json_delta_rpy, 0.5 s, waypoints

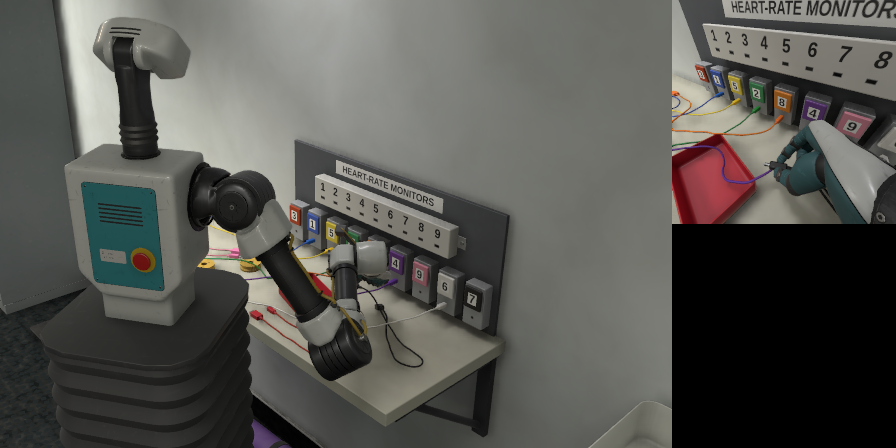R 454 -307 951, 25 49 -84, 92 -39 4, 0, tips 14 36 124, 17 56 125, 6 44 64, -10 42 56, -22 41 52. Base. Camera -1129 -625 1829, 89 21 -41, 23 -97 1

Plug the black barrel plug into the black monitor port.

{"arm": {"position": {"x": 34.6, "y": 74.8, "z": 97.8}, "rotation": {"roll": 16.2, "pitch": -6.0, "yaw": -2.7}, "thumb": {"thumb_x": 7.0, "thumb_y": 31.2, "thumb_z": -14.2}, "index": {"index_x": 5.5, "index_y": -30.0, "index_z": -16.5}, "middle": {"middle_x": 0.0, "middle_y": 0.7, "middle_z": -1.3}, "ring": {"ring_x": -0.4, "ring_y": 0.1, "ring_z": -0.4}, "little": {"little_x": 0.5, "little_y": -0.3, "little_z": 0.1}}}
